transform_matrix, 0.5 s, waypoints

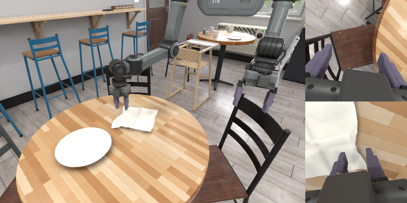R 410 -483 825, 0 0 -100, -2 -100 0, 39. L 519 70 970, 29 -12 -95, -2 -99 11, 94. Base. Camera 1142 -162 1330, -83 -18 -52, -21 98 0
right matrix: 1.000 -0.023 0.000 0.410 -0.023 -1.000 0.001 -0.483 0.000 -0.001 -1.000 0.825; gripper: 0.039
left matrix: 0.957 -0.024 0.289 0.519 0.010 -0.993 -0.116 0.070 0.290 0.114 -0.950 0.970; gripper: 0.094
base: 0.000 0.000 0.000

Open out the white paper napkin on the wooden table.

right matrix: 1.000 0.003 0.001 0.452 0.003 -1.000 0.020 -0.491 0.001 -0.020 -1.000 0.793; gripper: 0.017
left matrix: 0.957 -0.024 0.289 0.519 0.010 -0.993 -0.117 0.070 0.289 0.115 -0.950 0.970
